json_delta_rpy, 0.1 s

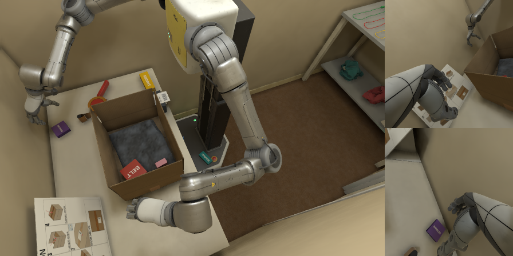R 747 -81 1002, -14 -25 -96, 84 48 -24, 90, tips 10 -2 134, 25 104 135, 7 104 135, -11 105 132. L 439 540 1123, 22 -13 -97, -83 49 -26, 50, tips 13 -18 134, 24 -83 135, 7 -84 135, -12 -84 131. Base. Camera 365 700 1886, -21 -44 -87, -92 39 2

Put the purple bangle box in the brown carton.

{"right": {"position": {"x": 5.7, "y": -4.1, "z": -18.7}, "rotation": {"roll": 0.3, "pitch": -2.1, "yaw": -1.4}}}
